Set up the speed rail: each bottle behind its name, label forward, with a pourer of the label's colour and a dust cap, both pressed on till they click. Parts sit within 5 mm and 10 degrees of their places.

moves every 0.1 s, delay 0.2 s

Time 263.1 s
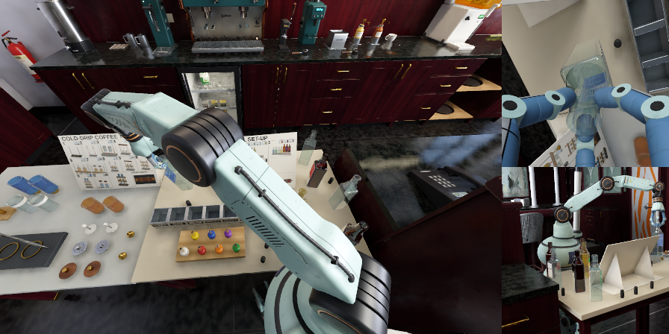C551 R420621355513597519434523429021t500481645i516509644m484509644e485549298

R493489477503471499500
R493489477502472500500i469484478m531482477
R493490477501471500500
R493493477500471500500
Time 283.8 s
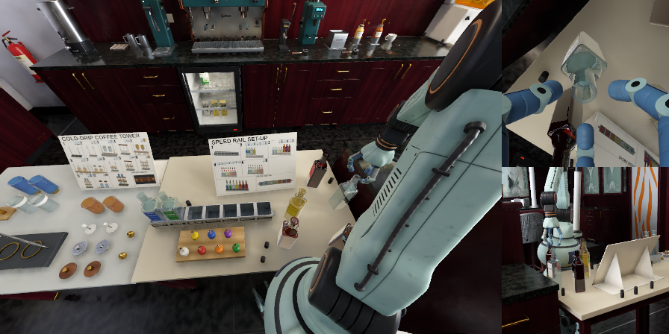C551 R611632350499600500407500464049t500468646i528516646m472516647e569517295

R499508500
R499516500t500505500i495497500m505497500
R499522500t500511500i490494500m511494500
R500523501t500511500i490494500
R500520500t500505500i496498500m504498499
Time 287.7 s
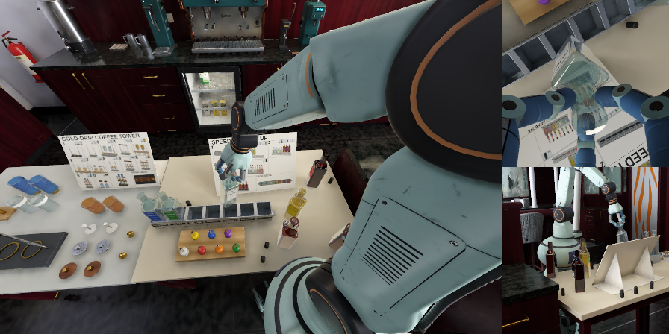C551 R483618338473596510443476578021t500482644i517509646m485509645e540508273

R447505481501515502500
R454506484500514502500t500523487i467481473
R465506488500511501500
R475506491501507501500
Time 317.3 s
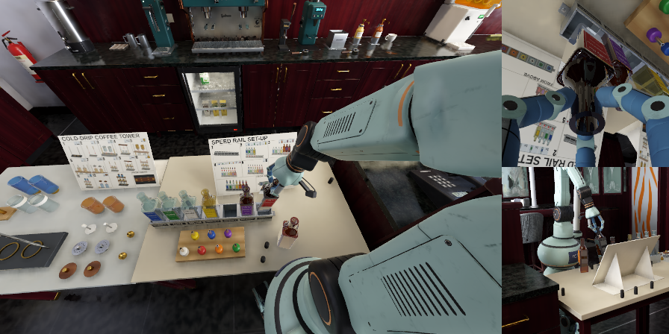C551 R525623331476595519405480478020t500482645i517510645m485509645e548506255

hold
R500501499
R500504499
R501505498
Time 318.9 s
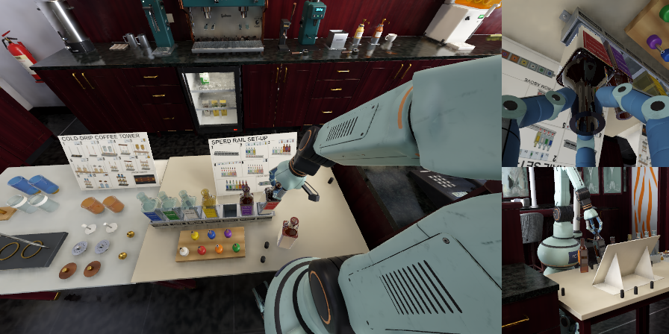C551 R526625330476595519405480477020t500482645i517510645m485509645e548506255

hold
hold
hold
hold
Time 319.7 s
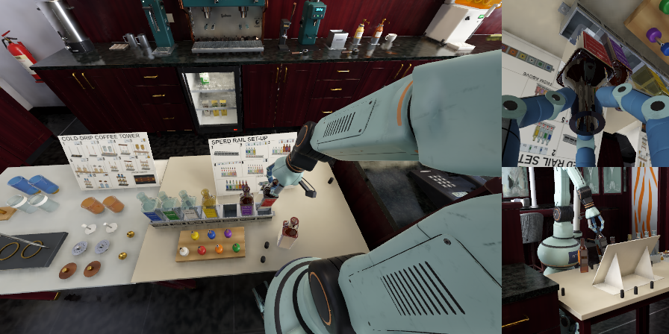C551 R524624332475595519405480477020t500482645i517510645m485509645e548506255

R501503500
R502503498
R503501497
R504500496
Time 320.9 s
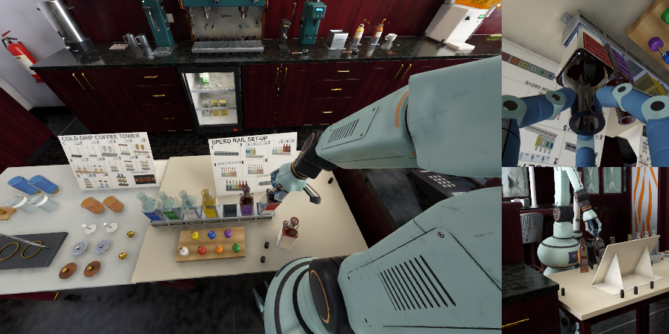C551 R528627329475595519405480477020t500482645i517510645m485509645e548506256

R498493501
R496489503
R492488505
R490490506
R493493505
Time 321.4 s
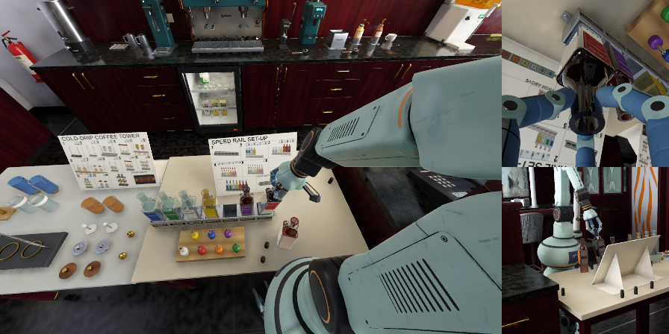C551 R527626330475595519405480478020t500482645i517510645m485509645e548506255

hold
hold
hold
hold
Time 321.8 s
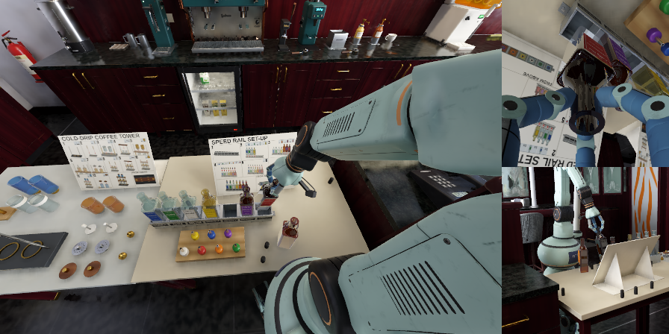C551 R524623332475595519405480477020t500482645i517509645m485509645e548506255

hold
R500499500
R501501500
R501503499
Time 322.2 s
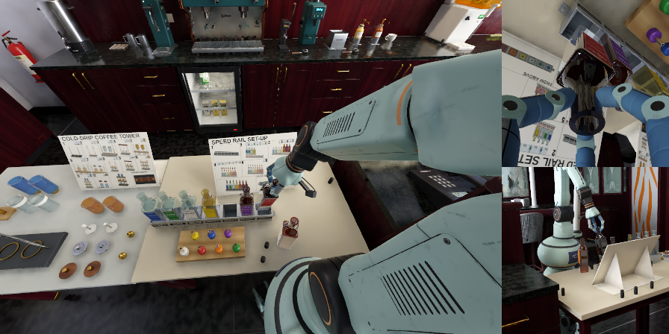C551 R525623332475595519405480477020t500482645i517509645m485509645e548506255

R501503499
R502502497
R504500496t501522489m532483473
R505499496
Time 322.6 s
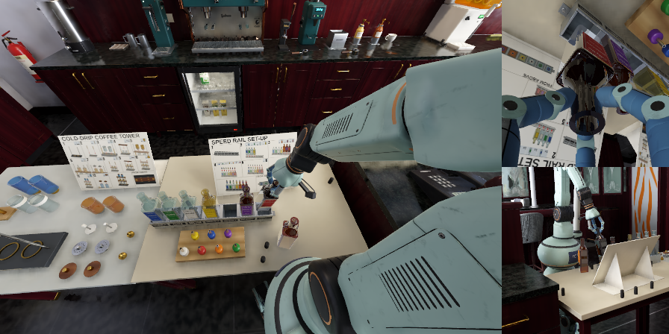C551 R525625332475595519405480477020t500482645i517509645m485509645e548506257

R505499496
R504499496
R505500495t501523488m532484473
R505500495
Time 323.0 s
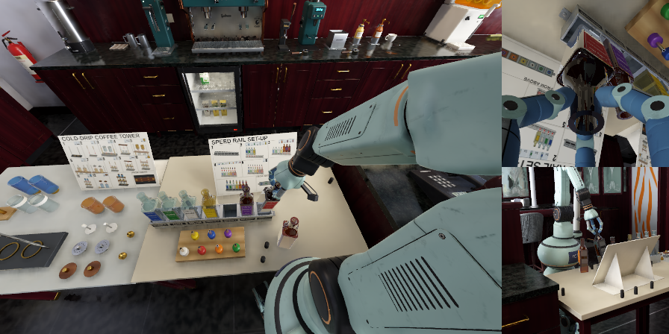C551 R526626330475595519405480477021t500481645i517509645m485508645e548506256

R504499497
R502498499500500500500
R501498500
hold
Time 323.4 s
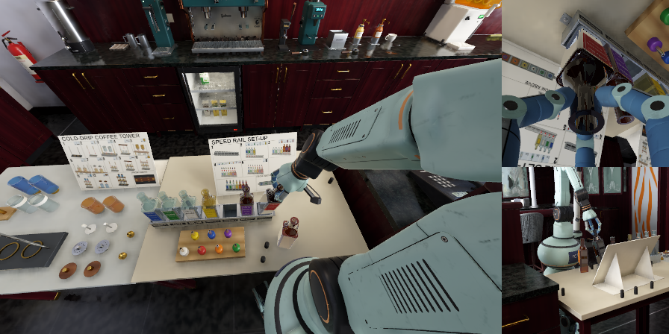C551 R528627328475595519405480477021t500481645i517509645m485508645e548506255

hold
R498493501500500501500
R495489503
R491489506
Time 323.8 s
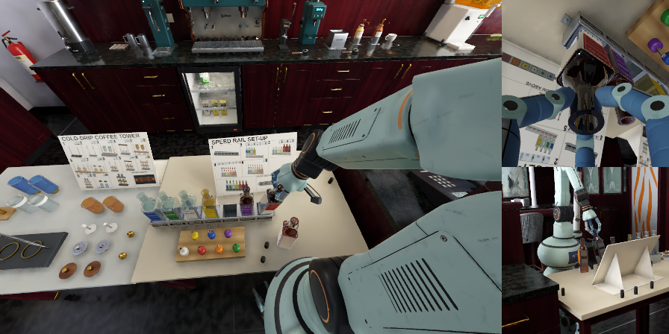C551 R529627328476595519405480478021t500481646i517509645m485508645e548506255

R489491508
R493494506
hold
R500497499
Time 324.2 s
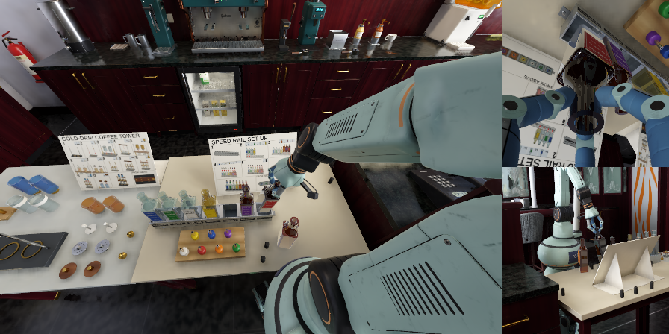C551 R525624331476595519405480478021t500481646i517509645m485508645e548506255

hold
R500498500
R501500500t501523488i467482474
R502502500t501523488
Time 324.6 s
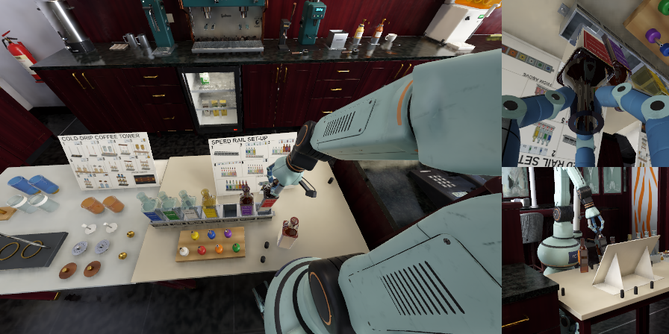C551 R525623331475595519405480478021t500481646i517509645m485508645e548506255

R503503500t501523488
R503503500t501523488
R503503500t501523488
R503503499500501501500t501523488
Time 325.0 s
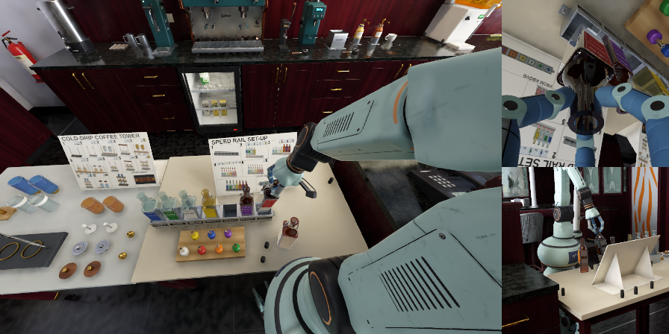C551 R525625331475595519405480478021t500481645i517509645m485508645e548506257

R504502498t501523488
R504500497t501523488
R504499496t501523488
R504499496t501523488
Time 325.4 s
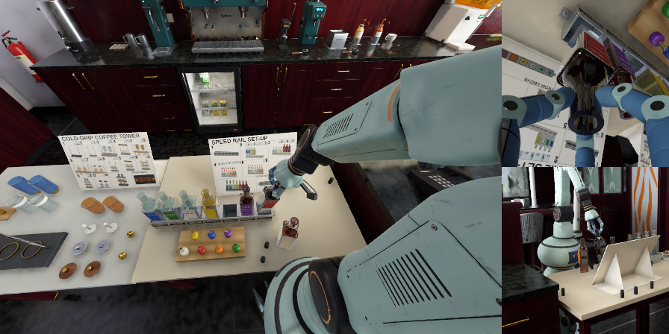C551 R527627331475595519405479478020t500481646i517509645m485508645e548506258

R505500496t501523488
R506500496t501523488
R506500496t501523488
Rt501523488
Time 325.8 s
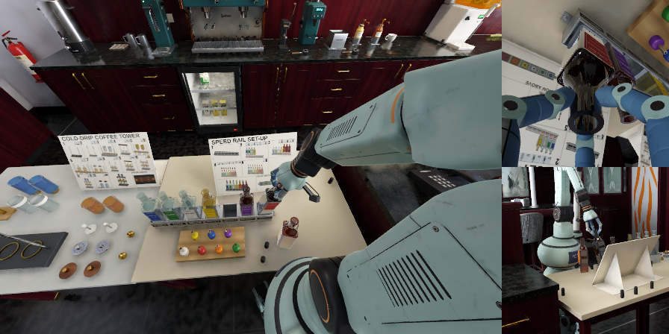C551 R528628330475595519405479478020t500481646i517509645m485508645e548506258

Rt501523488
Rt501523488
Rt501523488
Rt501523488
R499495500t501523488
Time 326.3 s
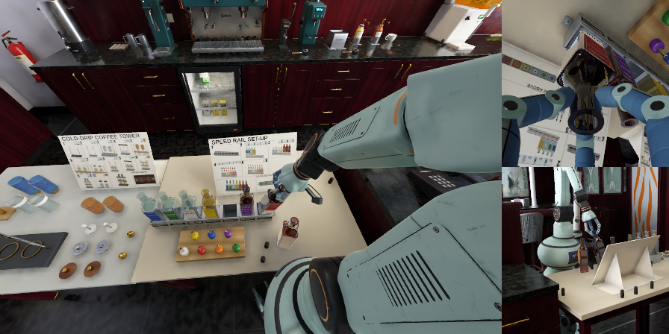C551 R530628329475595519405479478020t500481646i517509645m485508645e547506257

R497490502t501523488
R492486504500499500500t501523488
R487487506t501523488
R487490506501499500500t501523488
R493494503t501523488
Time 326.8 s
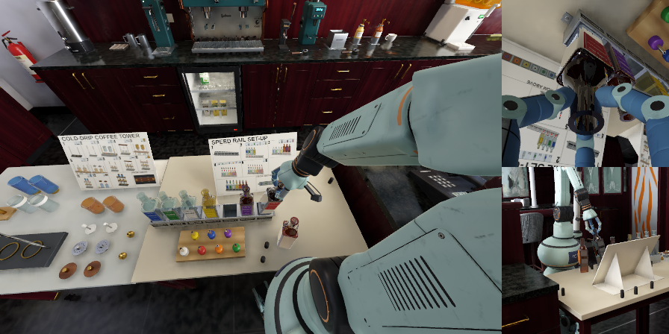C551 R528625330475595518405480478020t500481645i517509645m485508645e548506255

R498496500501500501500t501523488m531484474
Rt501523488
Rt502523488
R501498500t502523488
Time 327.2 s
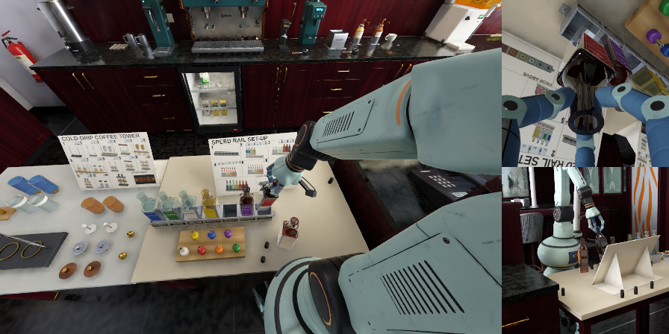C551 R525623331476595519405480477020t500481645i517509645m485508645e548506255

R502500500t502523488
R503501499t502523488
R504501498t502523488
R504501497t502523488
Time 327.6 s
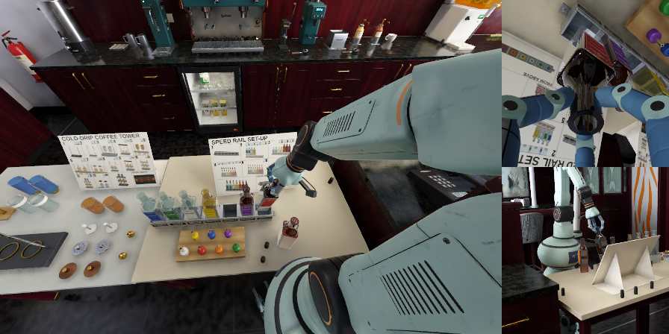C551 R525624331476595519405480477020t500481646i517509645m485508645e548506255

R504501496t502523488
R504500496t502523488
R504499496t502523488
R504499496t502523488
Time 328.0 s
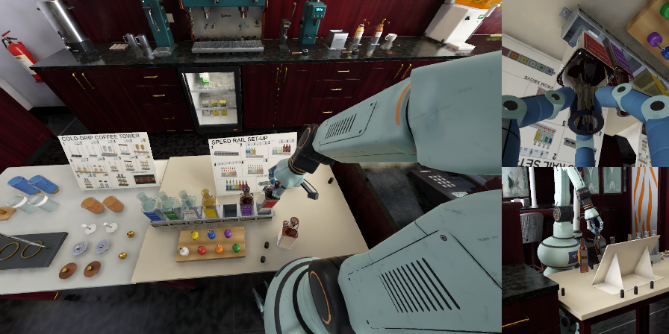C551 R526625331475595519405480477020t500481646i517509645m485508645e548506256

R505500496t502523488
R506500495t502523488
R505500496t502523488
R503499498t502523488
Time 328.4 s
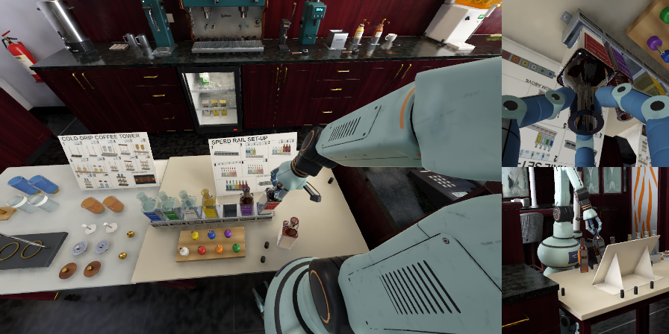C551 R528626329475595519405480477020t500481646i517509645m485508645e548506255

Rt502523488
Rt502523488i467481473
Rt502523488
Rt502523488
R498496501t502523488
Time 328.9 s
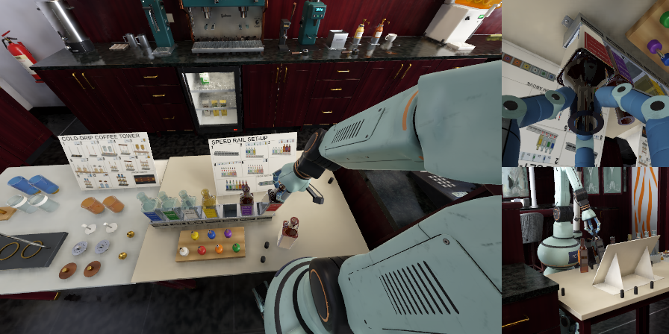C551 R530626328476595519405480477020t500481646i517509645m485508645e548506254

R496492503t502523488
R492490506t502523488
R487491508t502523488i467481474
R487494508500501501500t502523488
Rt502523488i467481473
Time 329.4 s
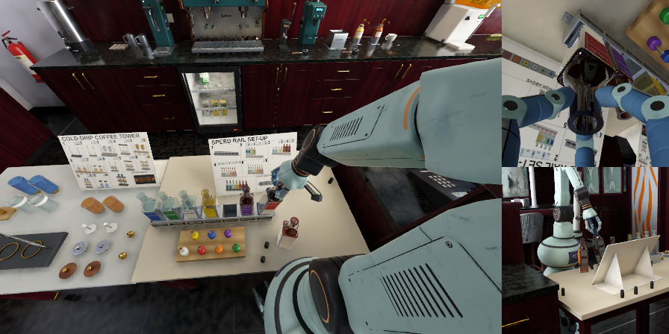C551 R528624329476595519405480477020t500481646i517509645m485508645e548506254

R499497501t502523488m531485474
R501497499501500501500t502523488
Rt502523488
Rt502523488i467481474
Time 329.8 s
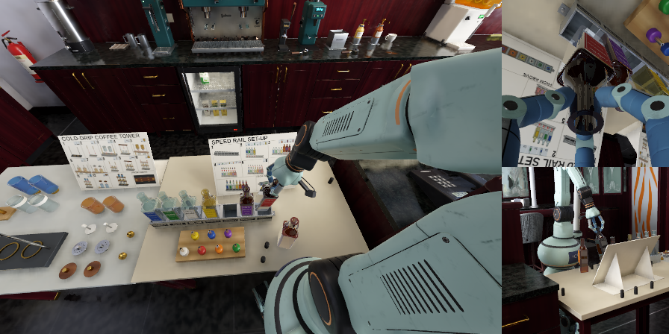C551 R524624332476595519405480478020t500481646i517509645m485508645e548506255

R500499501t502523488
R501501501t502523488
R502502501t502523488
R503503501t502523488
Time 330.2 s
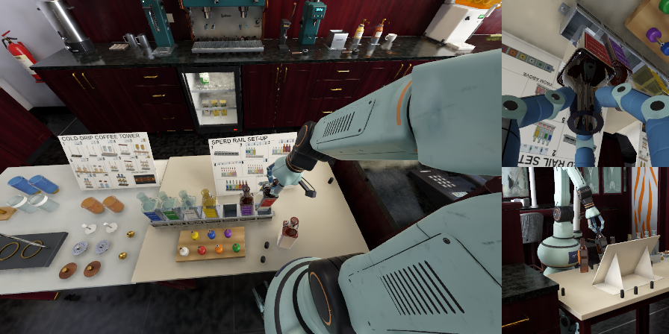C551 R524624332475595519405480478020t500481646i517509645m485508645e548506256

R503503501t502523488
R502503501t502523488
R502503501t502523488
R503502500t502523488
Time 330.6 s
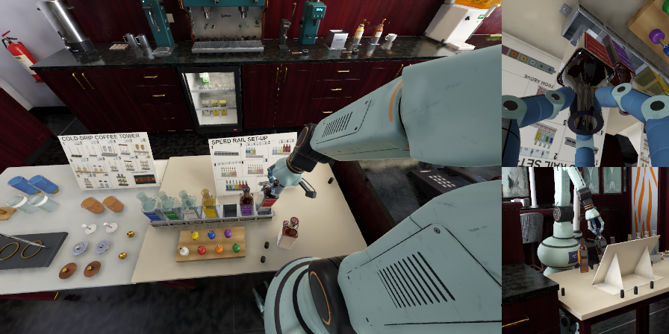C551 R525626332475595519405480478020t500481646i517509645m485508645e548506258

R504500498t502523488
R504500496t502523488
R504500495t502523488
R504499496t502523488
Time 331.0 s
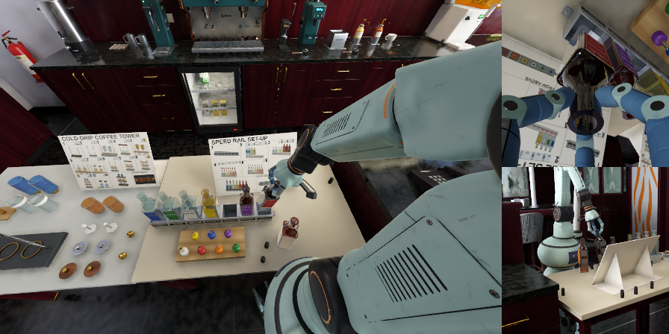C551 R527627332475595519405480478020t500481646i517509645m485508645e547506259

R504499496t502523488
R504499496t502523488
R505499496t502523488
R505499497t502523488
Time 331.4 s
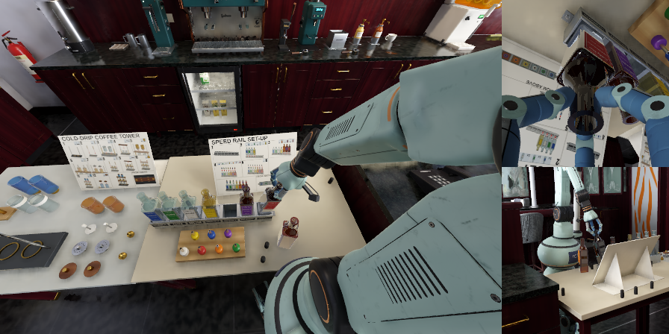C551 R528628331475595519405480478020t500481646i517509645m485508645e547506259

R504499498500500500500t502523488
R503499498t502523488
Rt502523488
Rt502523488
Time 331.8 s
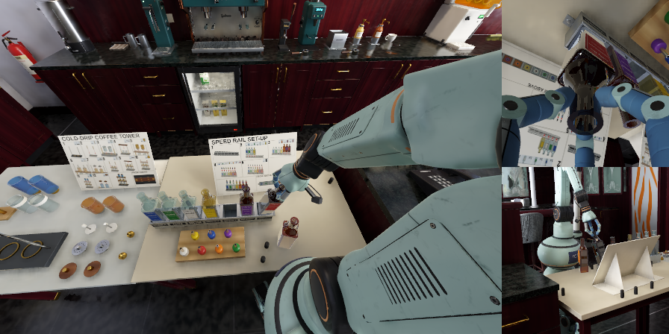C551 R530629330475595519405480478020t500481646i517509645m485508645e547506258

R501497500t502523488
Rt502523488
Rt502523488
Rt502523488
R499496500t502523488
R496491501t502523488
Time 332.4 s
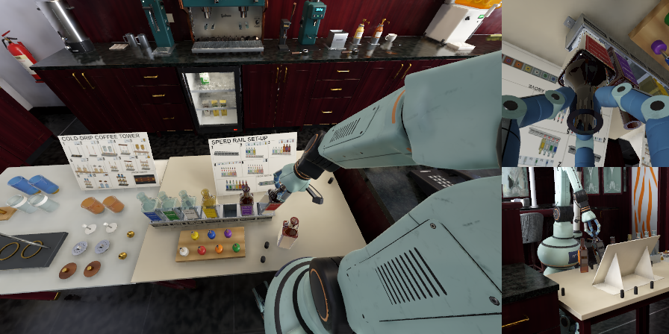C551 R531629329476595519405480478020t500481646i517509645m485508645e547506258

R492486503t502523488
R487485504t502523488
R485488505t502523487
R490492504t502523488
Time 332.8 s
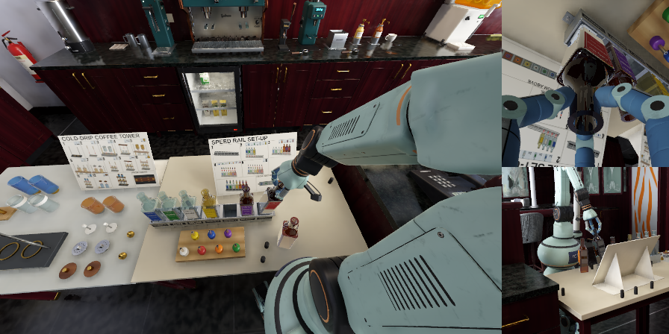C551 R528625330476595519404480478021t500481646i517509645m485508645e548506256

Rt502523487
Rt502523488
Rt502523488
R500498499t502523488
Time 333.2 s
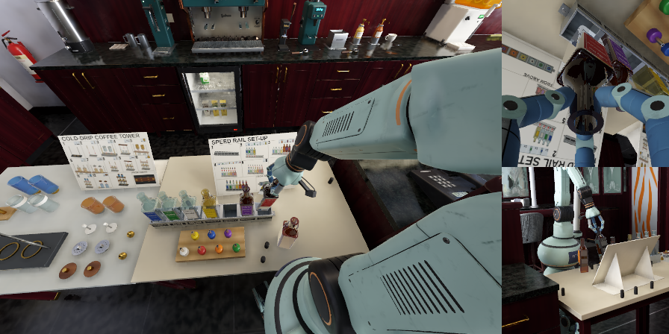C551 R525623332476595519404480478020t500481646i517509645m485508645e548506255

R501500499t502523488
R503502500t502523487
R504503500t502523488
R503503499t502523488i468482475
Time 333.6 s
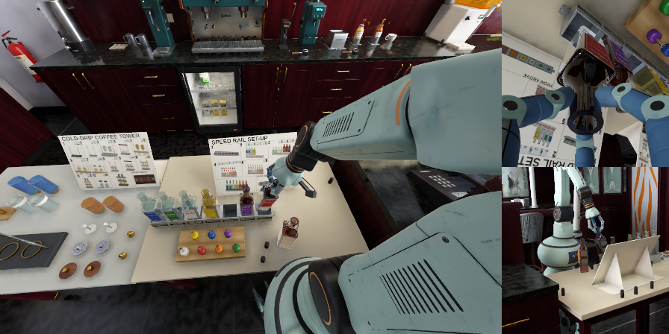C551 R525624331476595519405480478020t500481646i517509645m485508645e548506256

R503502498t502523488
R504501497t502523488i467481474m531485475
R504500497t502523488
R504500497t502523488
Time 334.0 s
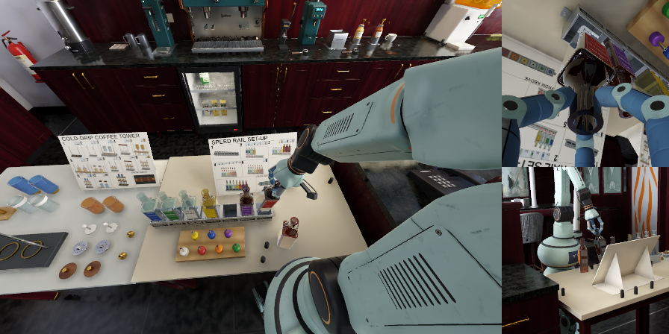C551 R526626331476595519405480478020t500481646i517509645m485508645e548506257

R504500496t502523488
R504500496t502523488
R506500495t502523488
R506499496t502523488
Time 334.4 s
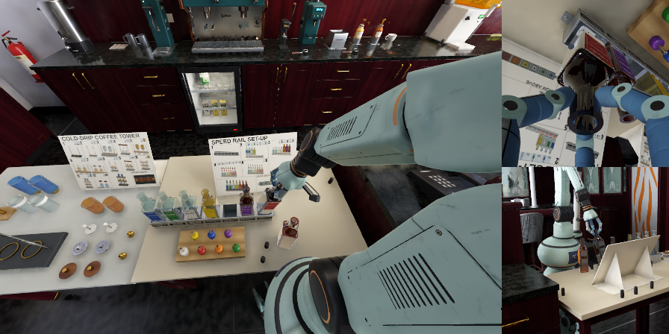C551 R528627330476595519405480478020t500481646i517509645m485508645e548506257

Rt502523488
Rt502523487
Rt502523487
Rt502523488
Rt502523488
R499495500t502523487
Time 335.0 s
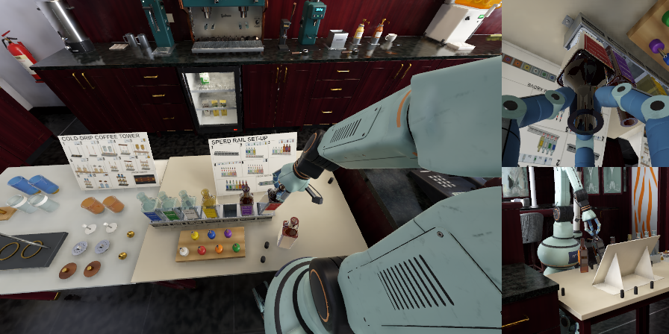C551 R530628329476595519405480478020t500481646i517509645m485508645e548506256

R496490502500499501500t502523487
R491488504t502523488
R486489507t502523488i468482475
R488492506t502523488
R494495503501500501500t502523488
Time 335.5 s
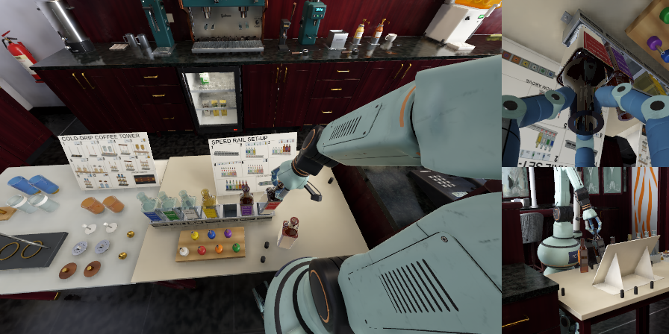C551 R528625329475595519405480477020t500481645i517509645m485508645e548506255

Rt502523488i467481474
Rt502523488
Rt502523488i468482475m530485475
R500497500500500500500t502523488
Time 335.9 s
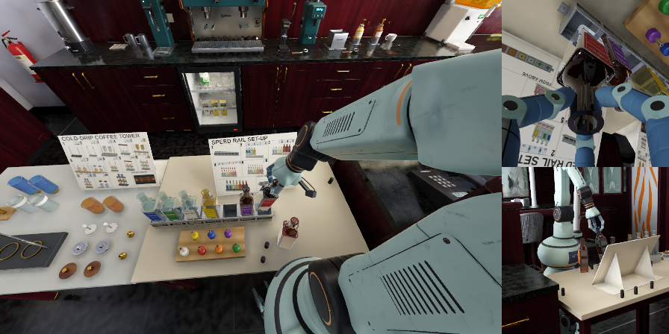C551 R524623331475595519405480477020t500481646i517509645m485508645e548506255

R500497501500500499500t502523488i467481475
R499496501500501498500t502523487i467481474
R498496502499501497500t502523488i467481475
R497498502499501496500t502523488
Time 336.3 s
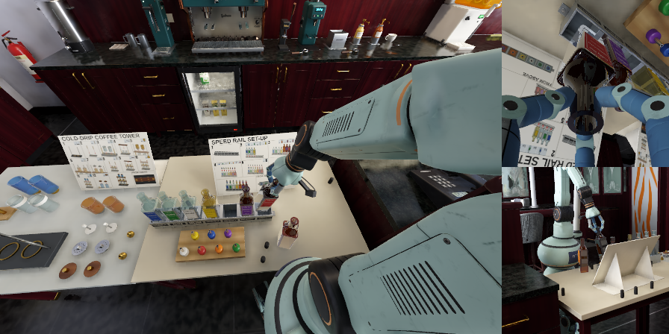C551 R524623332476595519405481477020t500481646i517509645m485508645e548506255

R497501502499502496500t502523487
R497501502499502497500t502523487
R498500502500501497500t502523488
R499499501t502523487m530486475
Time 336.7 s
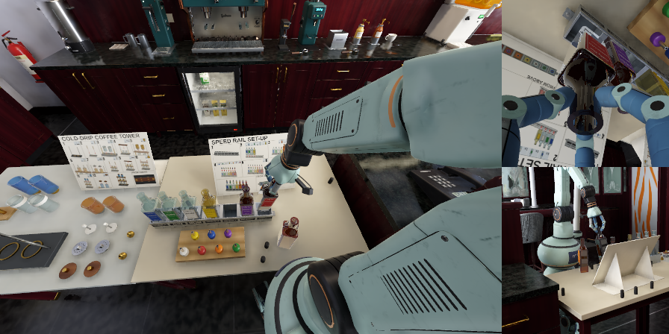C551 R523623332482597517403486480020t500481646i517509645m485508645e548506257

Rt502523487
R500498499t502523488
Rt502523488
Rt502523487
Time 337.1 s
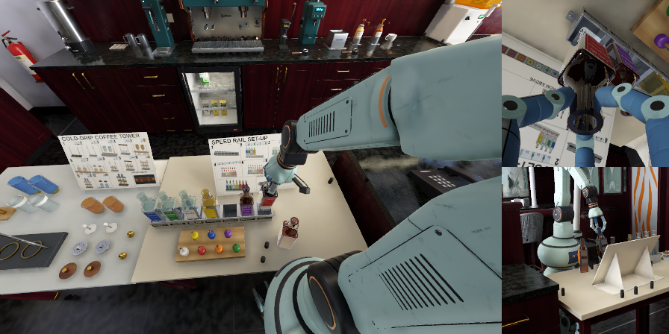C551 R523624333485597517403489481020t500481645i517509645m485508645e548506259

R499499499t502523487i468482475
R499501499t502523487
R498502499500500500500t502523488i467481475
R498502498t502523488
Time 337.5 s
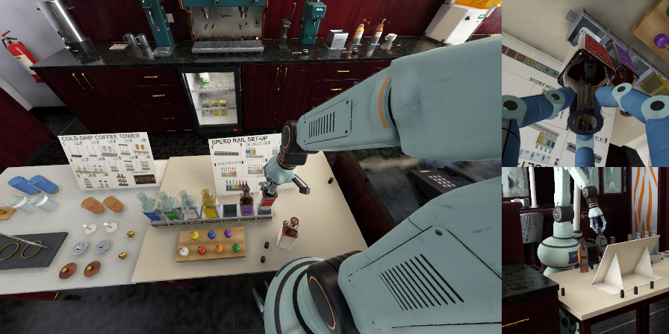C551 R523624333485597517403489481020t500481646i517509645m485508645e548506259

R500501497t502523487
R503500496t502523487
R505499496t502523487i468482475
R505499496t502523488
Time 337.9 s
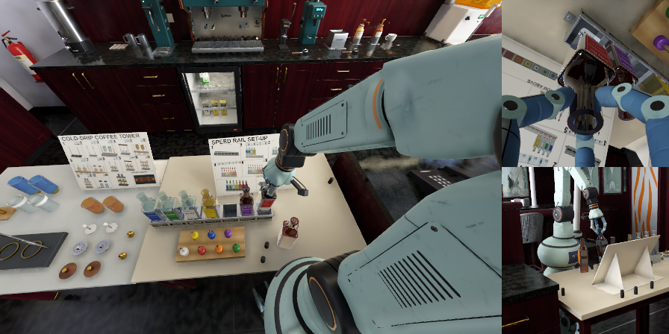C551 R522626332486598517403489481020t500481646i517509645m485508645e548506260

R504499496t502523488
R504499496t502523488
R504500496t502523488m530486476
R504500497t502523488
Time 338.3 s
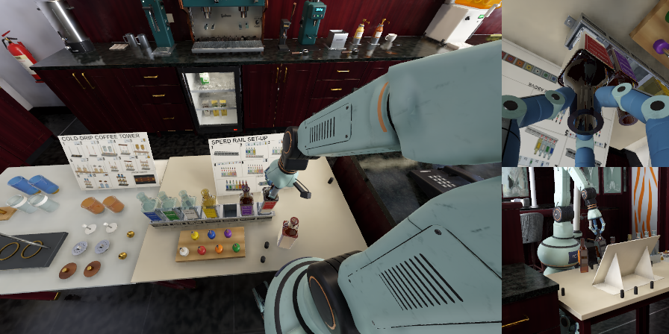C551 R524627331486598517403489481020t500481646i517509645m485508645e548506259

R504500497t502523488i467481475
R502502498t502523488
R501502499t502523488
Rt502523487
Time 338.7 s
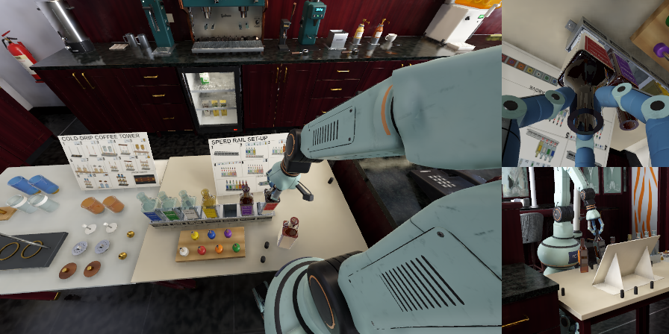C551 R526628329486597517403489481020t500481646i517509645m485508645e548506258

Rt502523487i467482474
R500498499t502523487
Rt502523487
Rt502523487
R500498500t502523487
R498502502499500499500t502523487
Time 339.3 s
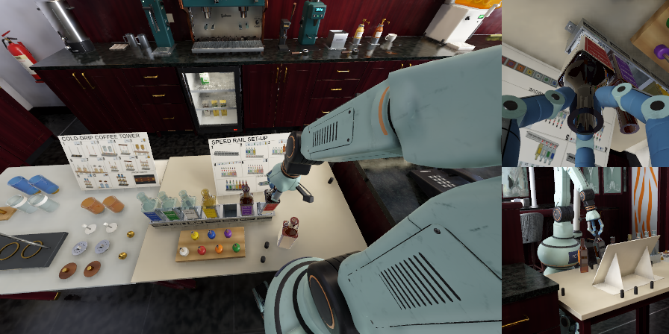C551 R526629329485597517403489481020t500481646i517509645m485508645e548506259

R495507505497500497500t502523487
R492513509494500495500t502523487m529486476
R488517512492500493500t502523487
R487519513492500492500t502523488
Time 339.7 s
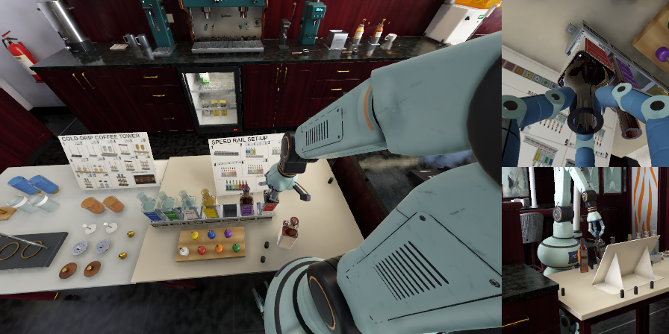C551 R524632331489598514402491481020t500481646i517509645m485508645e547507263

R487518512492500492500t502523487m529486477
R490514509494500494500t502523487
R494508506497500497500t502523487
R498503502499500499500t502523487i467481474
